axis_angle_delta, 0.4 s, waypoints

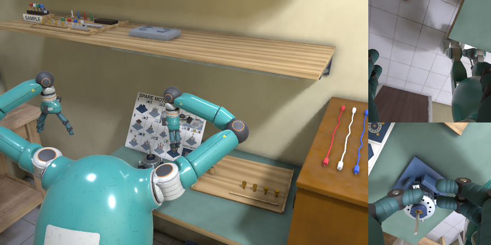R 398 -170 1040, -1 0 -100, -91 -41 1, 14, tips 0 -16 129, 12 15 130, -12 15 130. L 320 342 1095, 0 0 -100, 0 -100 0, 126, tips 0 75 145, 12 -74 147, -12 -74 147. Camera -834 -500 1815, 86 20 -46, 22 -98 0

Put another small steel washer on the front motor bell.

right position: 0.2 -16.3 -4.0; rotation: -0.02 0.01 1.00 20.5; gripper: 1.4; thumb: 0.0 0.0 0.0; index: 0.0 0.0 0.0; middle: 0.0 0.0 0.0
left rotation: 0.93 0.27 -0.26 0.1
